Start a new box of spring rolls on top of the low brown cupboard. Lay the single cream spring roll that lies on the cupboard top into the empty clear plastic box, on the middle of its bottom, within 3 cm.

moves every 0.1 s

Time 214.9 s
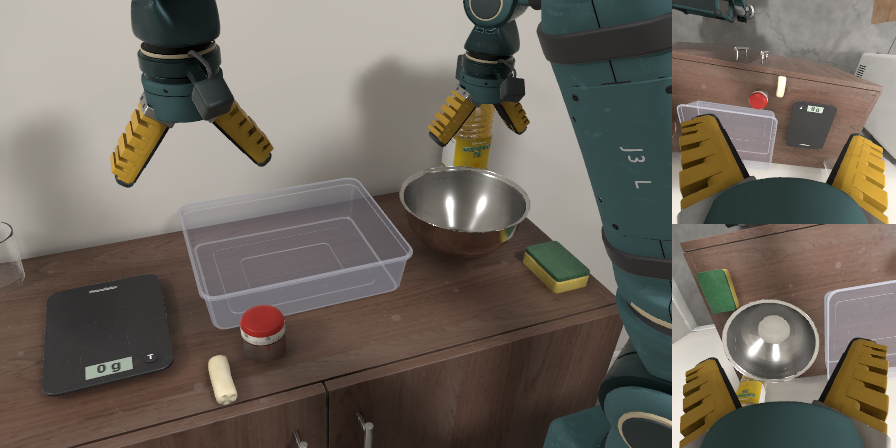C533 R550594458500600500406500467087e613515410 L465568386500600500406500467087e525500329

hold
L499509502
L499522505
L498536508
L497545510
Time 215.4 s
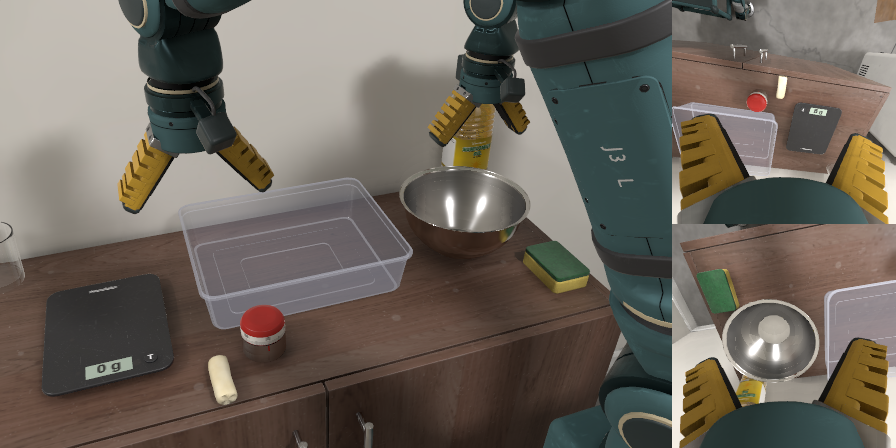C533 R550594458500600500406500467087e613515410 L464579388500600500406500467087e522501332

L497549510
L497551509
L497550508
L498551507
L499551506
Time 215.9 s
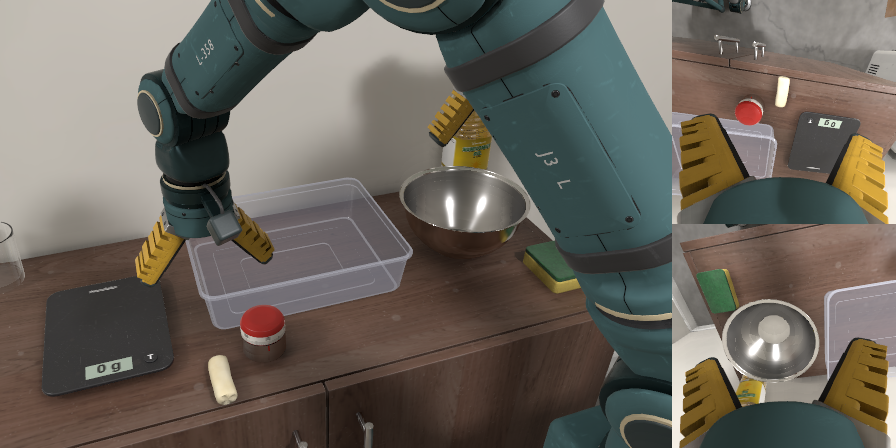C533 R550594458500600500406500467087e613515410 L463606392500600500406500467087e512508342

L499551506
L499551505
L499551504
L499548502
L499543501
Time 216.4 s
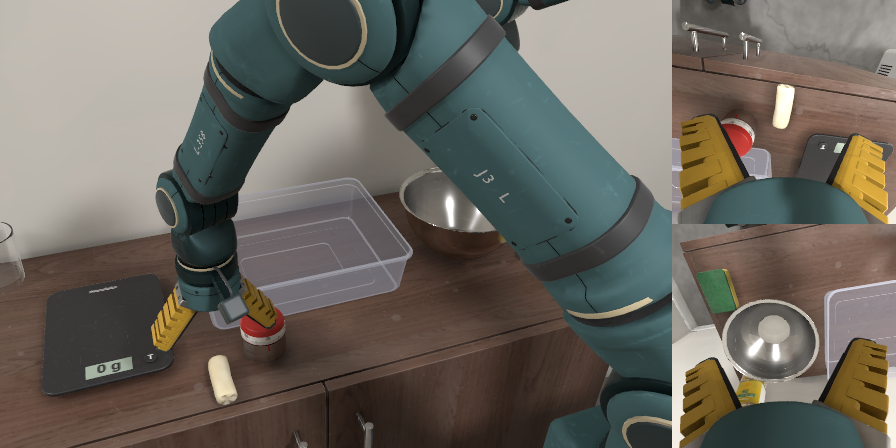C533 R550594458500600500406500467087e613515410 L462632394500600500406500467087e502519353

L499534501
L500526501
L500516500
hold
L500500500
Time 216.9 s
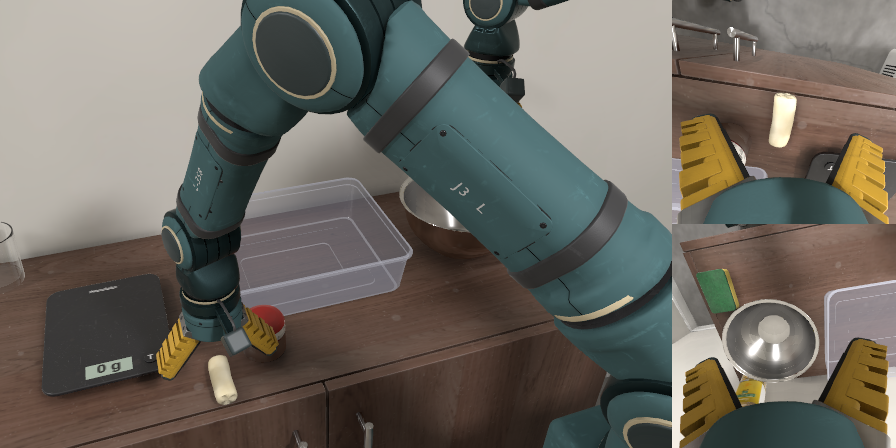C533 R550594458500600500406500467087e613515410 L462642395500600500406500467087e498526358

hold
hold
L500509500
L501522501500500500475
L501528501
L500521500
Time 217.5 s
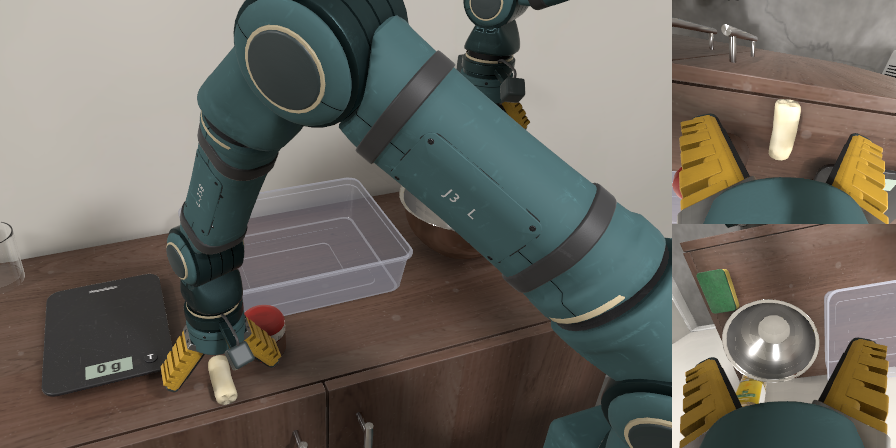C533 R550594458500600500406500467087e613515410 L462649395500600500406500467085e495530361

L500512499
hold
hold
L500500500500500500460
L500500500500500500460
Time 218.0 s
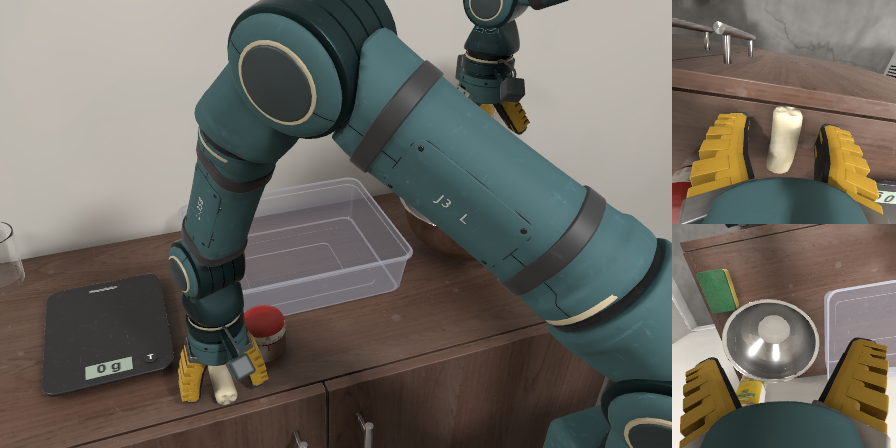C533 R550594458500600500406500467087e613515410 L462652395500600500406500467050e494532362

L500500500500500500465
hold
L500500500500500500494
hold
hold
